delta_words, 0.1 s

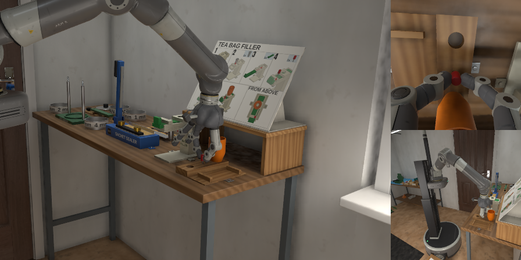R 41 419 1374, -6 100 6, -64 -8 77, 10, tips 0 -17 175, 30 117 163, 0 16 177, -30 117 163. Base. Camera 474, 1 24 97, 100 -3 0

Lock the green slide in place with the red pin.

R up 23 close 10t500513495i500492506m500480491r500492506 B500500500
